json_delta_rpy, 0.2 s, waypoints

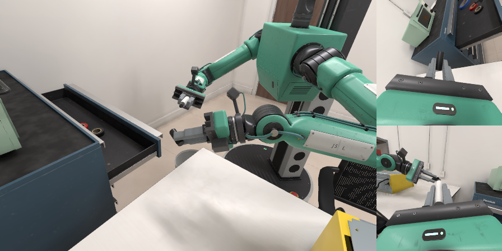R 567 337 923, 25 94 22, 92 -30 25, 17. L 589 529 919, 93 -19 -31, -36 -42 -83, 17. Camera 615 941 1218, -9 -84 -53, -100 8 4

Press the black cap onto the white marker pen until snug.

{"right": {"position": {"x": 0.2, "y": -0.2, "z": 0.6}, "rotation": {"roll": -0.4, "pitch": 0.1, "yaw": 0.0}, "grip": 0.00}, "left": {"position": {"x": 3.3, "y": -6.1, "z": 6.0}, "rotation": {"roll": 5.4, "pitch": -2.5, "yaw": -7.6}, "grip": 0.00}}
